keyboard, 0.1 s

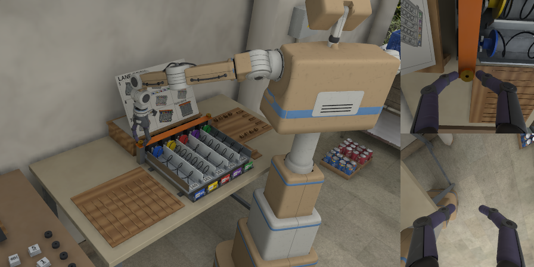R 818 921 1851, 0 100 0, 97 0 24, 45, tips 0 -31 145, 0 31 146. L -181 988 1397, 0 100 0, 74 0 -67, 33, tips 0 25 146, 0 -25 147. Base. Camera 1105, 5 55 83, 100 -9 0

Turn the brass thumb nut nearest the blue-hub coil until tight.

L> q13
